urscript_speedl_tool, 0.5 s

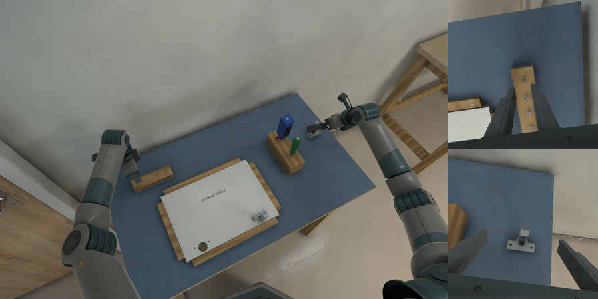R 439 973 730, -24 84 48, 90 0 44, 128. L -342 998 480, 0 100 0, -45 0 89, 28. Base. Camera 1086, 1 85 52, 100 -1 0

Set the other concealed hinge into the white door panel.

speedl(in_tool([-0.003, 0.001, 0.121, -0.01, 0.00, 0.02]), a=5) # right
rq_move(0) # right
speedl(in_tool([0.000, 0.000, 0.000, 0.00, 0.00, 0.00]), a=5) # left
rq_move(200) # left
set_base([0.000, 0.000, 0.000])
